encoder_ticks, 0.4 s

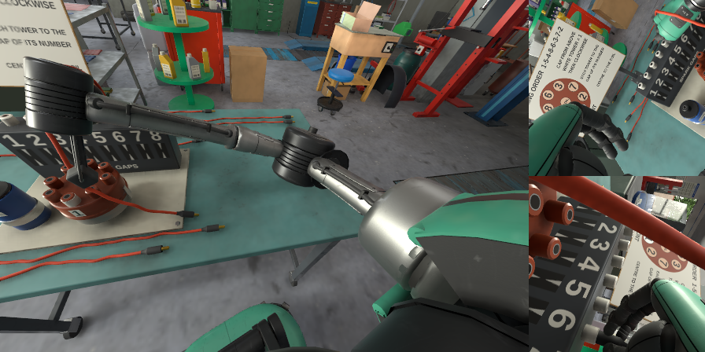R joints 82 9 -67 96 10 -79 -8, 630 70 988, 76 -42 -50, 50 87 2, 7, tips 14 35 124, 23 55 124, 4 58 125, -10 43 56, -22 42 51. L joints 111 74 -45 100 90 -104 -12, 459 387 1182, 13 26 -96, -85 53 3, 24, tips 15 -27 124, 24 -66 125, 6 -66 125, -10 -40 66, -22 -39 59. Torso joints 171. Base. Head -28 38. Camera 169 -41 1211, 55 -37 -75, -46 -88 10
2980,2154,1291,3142,2163,1152,1955,7,14,35,124,23,55,124,4,58,125,-10,43,56,-22,42,51,3306,2885,1535,3186,3076,863,1911,24,15,-27,124,24,-66,125,6,-66,125,-10,-40,66,-22,-39,59,171,0,0,2048,1728,2475

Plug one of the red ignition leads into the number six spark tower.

2980,2154,1291,3140,2159,1155,1956,0,23,66,109,21,46,120,5,37,113,-10,43,56,-21,42,51,3304,2885,1535,3185,3075,864,1910,24,15,-27,124,24,-66,125,6,-66,125,-10,-40,66,-21,-39,59,171,0,0,2048,2014,2317
